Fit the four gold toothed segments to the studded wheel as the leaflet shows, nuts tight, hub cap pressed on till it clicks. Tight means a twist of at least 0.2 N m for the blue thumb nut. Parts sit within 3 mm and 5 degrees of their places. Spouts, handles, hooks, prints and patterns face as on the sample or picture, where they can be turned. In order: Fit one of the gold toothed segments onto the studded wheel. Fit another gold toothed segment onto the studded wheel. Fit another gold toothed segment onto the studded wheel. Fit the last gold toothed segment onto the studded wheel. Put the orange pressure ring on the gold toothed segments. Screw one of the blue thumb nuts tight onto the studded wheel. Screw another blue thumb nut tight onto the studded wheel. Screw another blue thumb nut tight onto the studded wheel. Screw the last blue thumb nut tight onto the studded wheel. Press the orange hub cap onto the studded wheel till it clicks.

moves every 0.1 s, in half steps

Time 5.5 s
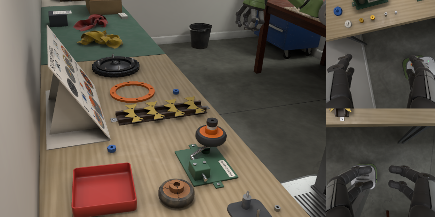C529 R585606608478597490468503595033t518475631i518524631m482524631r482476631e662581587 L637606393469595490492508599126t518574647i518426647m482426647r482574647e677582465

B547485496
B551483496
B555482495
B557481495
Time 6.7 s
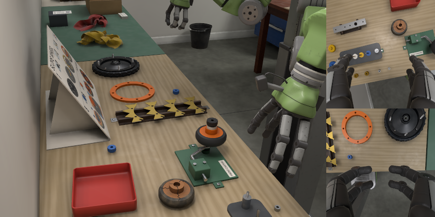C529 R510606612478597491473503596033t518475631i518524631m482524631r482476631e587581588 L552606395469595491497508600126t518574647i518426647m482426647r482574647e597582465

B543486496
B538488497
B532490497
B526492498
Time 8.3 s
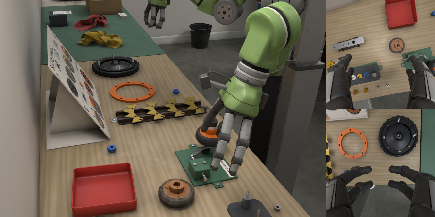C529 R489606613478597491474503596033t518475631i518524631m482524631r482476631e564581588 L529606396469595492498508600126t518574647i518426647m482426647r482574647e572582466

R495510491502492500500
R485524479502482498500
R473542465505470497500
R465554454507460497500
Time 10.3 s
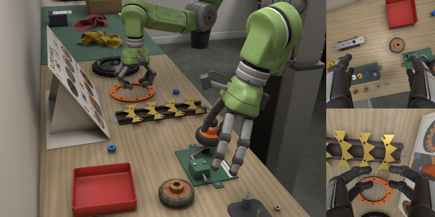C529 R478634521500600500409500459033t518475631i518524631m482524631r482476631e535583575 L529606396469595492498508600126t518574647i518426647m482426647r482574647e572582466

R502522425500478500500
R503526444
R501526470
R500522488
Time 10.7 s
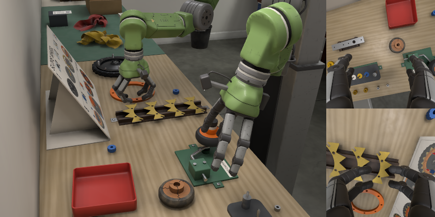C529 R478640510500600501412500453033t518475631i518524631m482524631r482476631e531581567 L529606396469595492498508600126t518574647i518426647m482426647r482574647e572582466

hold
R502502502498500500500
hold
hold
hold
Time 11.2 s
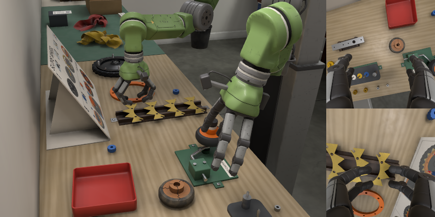C529 R478641510500600500412500453033t518475631i518524631m482524631r482476631e531581567 L529606396469595492498508600126t518574647i518426647m482426647r482574647e572582466

hold
hold
R499498504
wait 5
R502498502
hold
hold
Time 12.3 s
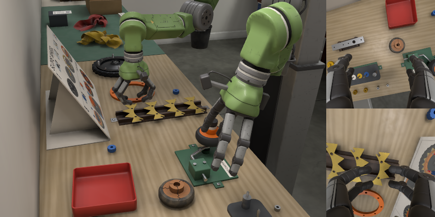C529 R478641510500600500412500453033t518475631i518524631m482524631r482476631e531581567 L529606396469595492498508600126t518574647i518426647m482426647r482574647e572582466

R500510502
R498526502
R497538504
R497544504
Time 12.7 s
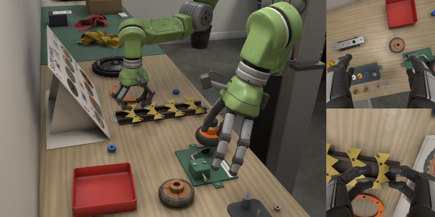C529 R477647510500600500412500453033t518475631i518524631m482524631r482476631e531582566 L529606396469595492498508600126t518574647i518426647m482426647r482574647e572582466

R498540502500502500500
R500534502
R502522502
R504516503
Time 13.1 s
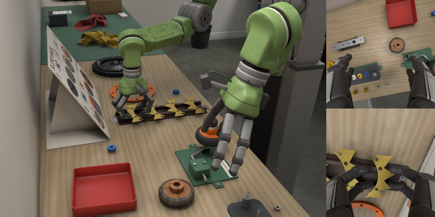C529 R477654510500600500411500454033t518475631i518524631m482524631r482476631e530582566 L529606396469595492498508600126t518574647i518426647m482426647r482574647e572582466

hold
hold
hold
Rt500505500i500495500m500495500r500505500
hold
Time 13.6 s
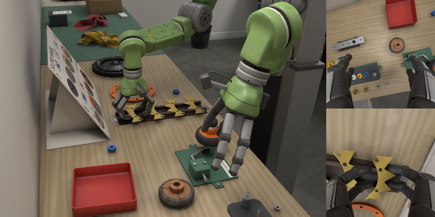C529 R477654510500600500411500454032t518476631i518524631m482524631r482476631e530582566 L529606396469595492498508600126t518574647i518426647m482426647r482574647e572582466

Rt500505500i500495500m500495500r500505500
Rt500503500i500495500m500495500r500505500
Ri500495500m500495500r500505500
Rt500502500i500495500m500495500r500505500
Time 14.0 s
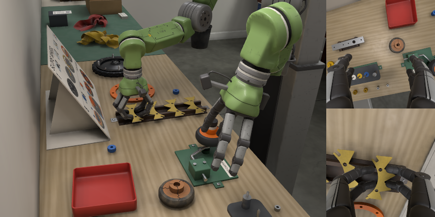C529 R477654510500600500411500454020t518481631i518518631m482518631r482482631e530582566 L529606396469595492498508600126t518574647i518426647m482426647r482574647e572582466

Rt500503500i500495500m500495500r500505500
Rt500504500i500495500m500498500r500501500
Rt500500499i500498499m500497499r500503499
Rt500503497i500494496m500493496r500507496
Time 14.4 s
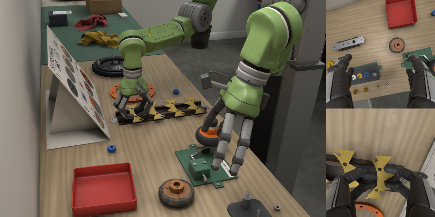C529 R477654510500600500411500454017t518482631i518515631m482516631r482484631e530582566 L529606396469595492498508600126t518574647i518426647m482426647r482574647e572582466

Rt500505496i500490494m500489494r500511494
R500500502t500507496r500512493
R500496502t500505497i500491495m500490495r500510495
R502488502
R502478502r500510494
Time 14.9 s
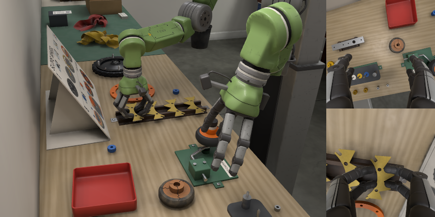C529 R477653510500600500411500454017t518482631i518515631m482516631r482484631e530582566 L529606396469595492498508600126t518574647i518426647m482426647r482574647e572582466

R502470502
R502466502
R502468502t500506497i500490494m500489494r500512494
R500476502
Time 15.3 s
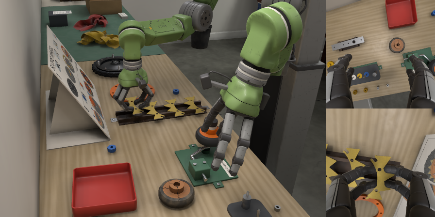C529 R477646510500600500411500454017t518482631i518515631m482516631r482484631e531582566 L529606396469595492498508600126t518574647i518426647m482426647r482574647e572582466

R502488502
hold
hold
hold
R496490515
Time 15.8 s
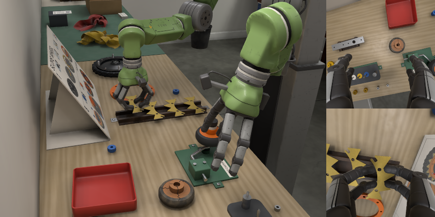C529 R477646510500600500411500454017t518482631i518515631m482516631r482484631e530582566 L529606396469595492498508600126t518574647i518426647m482426647r482574647e572582466

R489480533500502500500
R479474553500506500500
R470472572500510500500
R464480587500512500500
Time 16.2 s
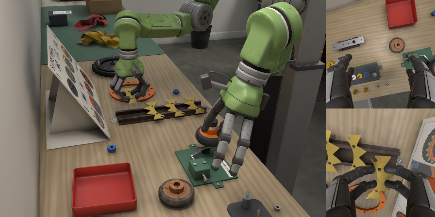C529 R473641521500600500410500457017t518482631i518515631m482516631r482484631e531583571 L529606396469595492498508600126t518574647i518426647m482426647r482574647e572582466

R461490597500512500500
R458496601502510500500
R460498599502510500500
R460498599502510500500
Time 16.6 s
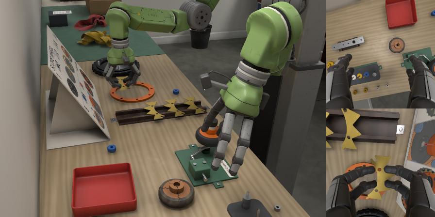C529 R463639542500600499406500465017t518482631i518515631m482516631r482484631e531584579 L529606396469595492498508600126t518574647i518426647m482426647r482574647e572582466

R460500599502510500500
R458498599502512502500
R460498599500512502500
R460498601500510500500
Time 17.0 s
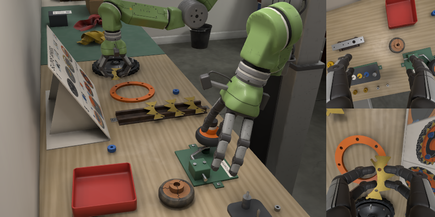C529 R454639563500600499404499473017t518482631i518515631m482516631r482484631e529584585 L529606396469595492498508600126t518574647i518426647m482426647r482574647e572582466

R460500601502510500500
R458500601502512500500
R458498599502512500500
R460498599502510502500
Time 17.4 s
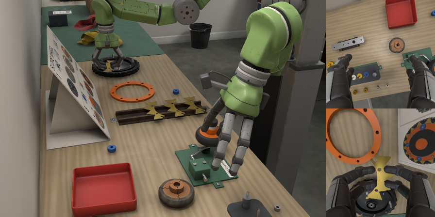C529 R445639585500600499402500481017t518482631i518515631m482516631r482484631e522582590 L529606396469595492498508600126t518574647i518426647m482426647r482574647e572582466

R460498599502510502500
R460498599502510500500
R460498599502510500500
R461500595500510502500
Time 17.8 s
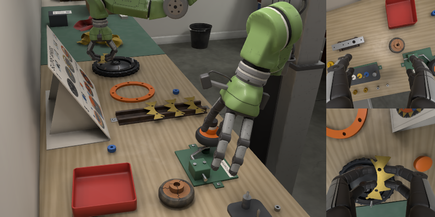C529 R436640606500600500401500489017t518482631i518515631m482516631r482484631e513577598 L529606396469595492498508600126t518574647i518426647m482426647r482574647e572582466

R464502587500508502500
R470508574
R479514557502502500500
R489518535
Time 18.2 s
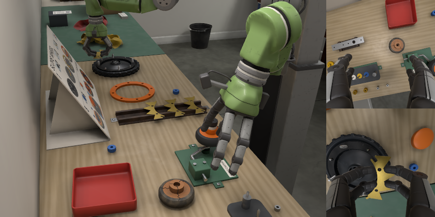C529 R429642622500600499400500492017t518482631i518515631m482516631r482484631e504572605 L529606397469595492498508600126t518574647i518426647m482426647r482574647e572582466

R496518514r500512493
R501512504
hold
hold
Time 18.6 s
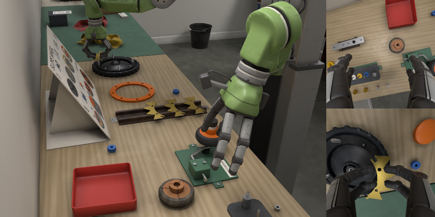C529 R428645624500600500400500493017t518482631i518515631m482516631r482484631e503571606 L529606396469595492498508600126t518574647i518426647m482426647r482574647e572582466

hold
hold
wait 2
R502498498
hold
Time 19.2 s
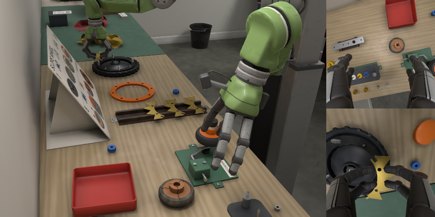C529 R428645624500600500400500493017t518482631i518515631m482516631r482484631e503571606 L529606396469595492498508600126t518574647i518426647m482426647r482574647e572582466

hold
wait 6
R502508500500502500500
R504516499
R504516499
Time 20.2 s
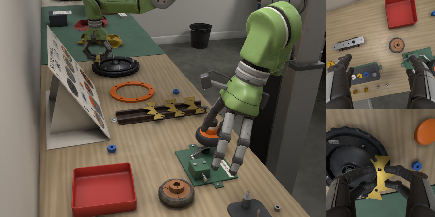C529 R428647624500600500400500493017t518482631i518515631m482516631r482484631e503571606 L529606396469595492498508600126t518574647i518426647m482426647r482574647e572582466

R502512500
R502514500
R502518500
R502518500
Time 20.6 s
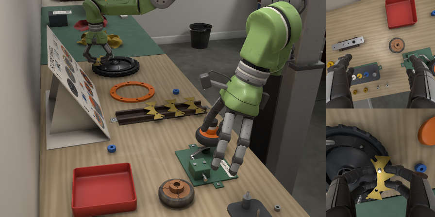C529 R428650624500600500400500493017t518482631i518515631m482516631r482484631e502571606 L529606396469595492498508600126t518574647i518426647m482426647r482574647e572582466

R502516500
R502510500
hold
hold
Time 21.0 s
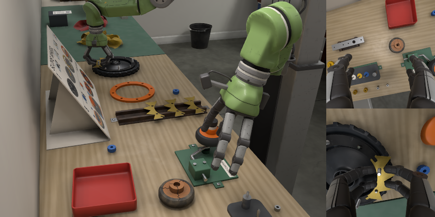C529 R428653624500600500400500493017t518482630i518515631m482516631r482484631e501570606 L529606396469595492498508600126t518574647i518426647m482426647r482574647e572582466

hold
Rt500503499i500495498m500494497r500507497
Rt500501500i500499500m500499500r500501500
Rt500499500i500501500m500501500r500499500
Rt500498500i500502500m500502500r500498500
Rt500497500i500503500m500503500r500497500
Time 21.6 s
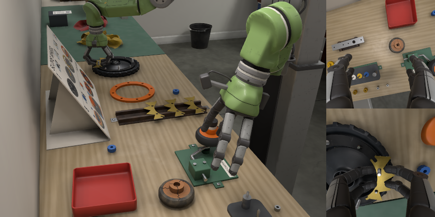C529 R429653624500600500400500493018t518481631i518515631m482516631r482484631e501570606 L529606396469595492498508600126t518574647i518426647m482426647r482574647e572582466

Rt500496500i500504500m500504500r500496500
Rt500494500i500508500m500508500r500492500
Rt500496500m500506500
hold
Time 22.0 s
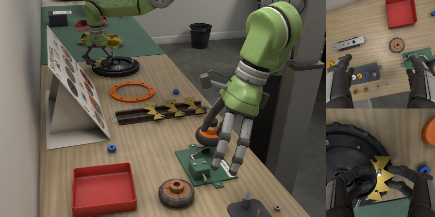C529 R429653624500600500400500493032t518475631i518523631m482524631r482476631e501570606 L529606396469595492498508600126t518574647i518426647m482426647r482574647e572582466

Rr500498500
hold
hold
R502492500
R502478500
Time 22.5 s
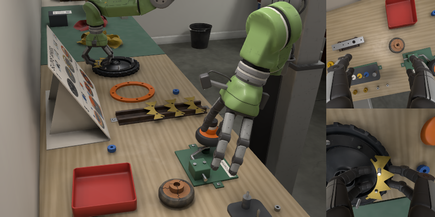C529 R429652624500600500400500494033t518475631i518524631m482524631r482475631e502571606 L529606396469595492498508600126t518574647i518426647m482426647r482574647e572582466

R505464497500496500500
R511450492500490500500
R525448480500474500500
R544458462500452500500
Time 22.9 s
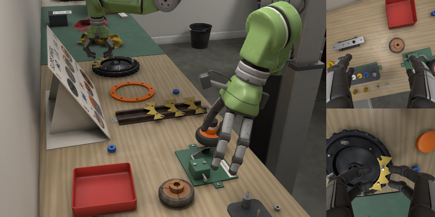C529 R432642620499600500402499479033t518475631i518524631m482524631r482475631e506574604 L529606396469595492498508600126t518574647i518426647m482426647r482574647e572582466

R557474446500438498500
R564488439500434498500
R566498440500432498500e563518471 Le498502500
R566502440500430498500
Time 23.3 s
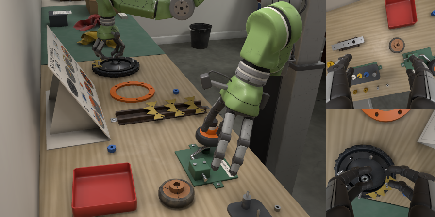C529 R445639608499600501424500435033t518475631i518524631m482524631r482475631e521580598 L529606396469595492498508600126t518574647i518426647m482426647r482574647e572582466

R564500439500432498500
R564500439498432498500
R564500441498432498500
R566502441500432500500
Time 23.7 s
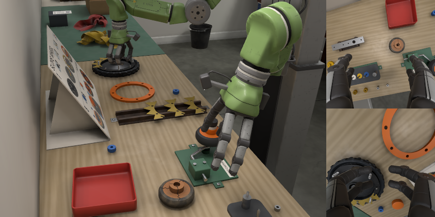C529 R457639596499600501460500408033t518475631i518524631m482524631r482475631e535583593 L529606396469595492498508600126t518574647i518426647m482426647r482574647e572582466

R566502441498434500500
R564500441498434498500
R564500441500432498500
R564500441500432500500
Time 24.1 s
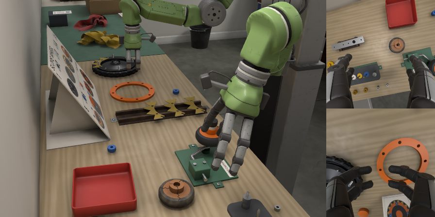C529 R473640581499600501517501401033t518475631i518524631m482524631r482475631e548584592 L529606396469595492498508600126t518574647i518426647m482426647r482574647e572582466

R564500441498434500500
R564500441498434498500
R564502441498434498500
R564500443498434500500
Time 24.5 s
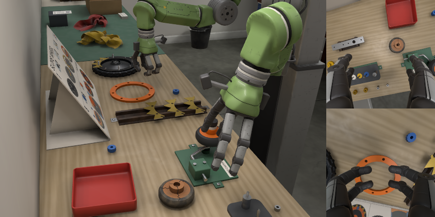C529 R487640568499600501562501422033t518475631i518524631m482524631r482475631e558583593 L529606396469595492498508600126t518574647i518426647m482426647r482574647e572582466

R564500443498432500500
R564500441498434498500
R564500441500434498500
R564500441498434500500
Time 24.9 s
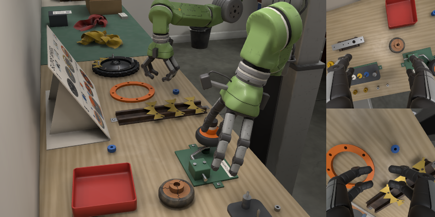C529 R501640555499600501593501462033t518475631i518524631m482524631r482475631e564582598 L529606396469595492498508600126t518574647i518426647m482426647r482574647e572582466

R564500441498432500500
R564500441498432500500
R564500441498434498500
R564500441498434498500
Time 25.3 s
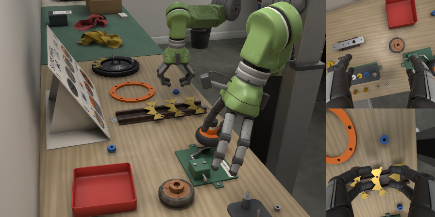C529 R515640541499600501599500512033t518475631i518524631m482524631r482475631e563581601 L529606396469595492498508600126t518574647i518426647m482426647r482574647e572582466

R562500443498438500500
R562502443498446500500
R557506448498462498500
R547510457498482498500
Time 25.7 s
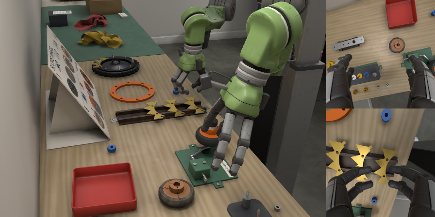C529 R527641529499600500589500546033t518475631i518524631m482524631r482475631e559582600 L529606396469595492498508600126t518574647i518426647m482426647r482574647e572582466

R533516469
R519520485
R507516497
R502506500
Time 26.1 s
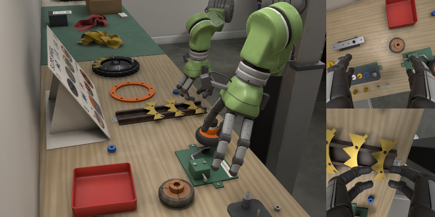C529 R531645526500600500588500547033t518475631i518524631m482524631r482475631e558583598 L529606396469595492498508600126t518574647i518426647m482426647r482574647e572582466

hold
hold
hold
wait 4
R501514504
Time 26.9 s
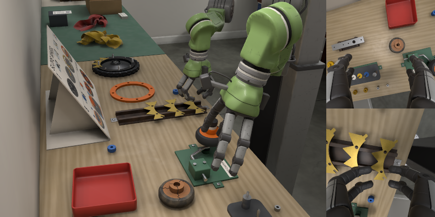C529 R531644526500600500589500546033t518475631i518524631m482524631r482475631e558583598 L529606396469595492498508600126t518574647i518426647m482426647r482574647e572582466

R501530506
R501538506
R501538506
R499530504500500500500
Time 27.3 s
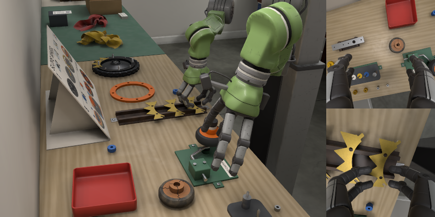C529 R531652526500600500589500546033t518475631i518524631m482524631r482475631e558584599 L529606396469595492498508600126t518574647i518426647m482426647r482574647e572582466

R502520502
hold
hold
R500500502
Rt500504500i500497500m500497500r500503500
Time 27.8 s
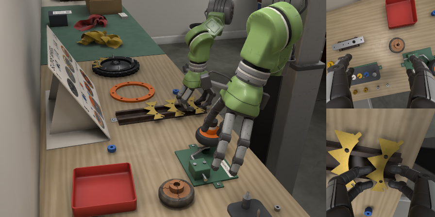C529 R531655527500600500589500547033t518475631i518524631m482524631r482475631e558585598 L529606396469595492498508600126t518574647i518426647m482426647r482574647e572582466

Rt500506500i500495500m500495500r500505500
Rt500506500i500495500r500505500
Ri500495500m500495500r500505500
Rt500502500i500495500m500495500r500505500
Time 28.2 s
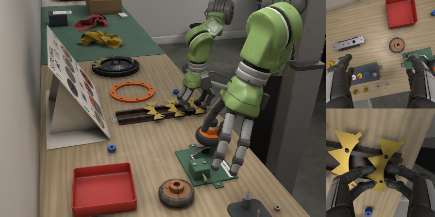C529 R531655526500600500589500547022t518481631i518519631m482519630r482480631e558585598 L529606396469595492498508600126t518574647i518426647m482426647r482574647e572582466

Rt500502500i500495500m500495500r500505500
Rt500502500i500495500m500495500r500506499
Rt500503500i500495500m500495500r500506499
Rt500499500i500499500m500500501r500506499
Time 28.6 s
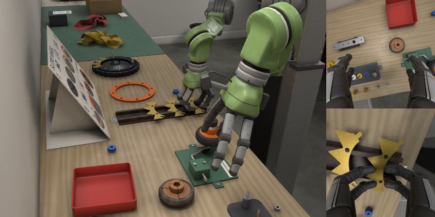C529 R531655526500600500589500547016t518483631i518515632m482515631r482484632e558585598 L529606396469595492498508600126t518574647i518426647m482426647r482574647e572582466

R501500504i500500499m500500499r500506499
Rm500500499r500507499
Rt500502499i500496498m500497499r500504498
Rt500505498i500492497m500492497r500507496
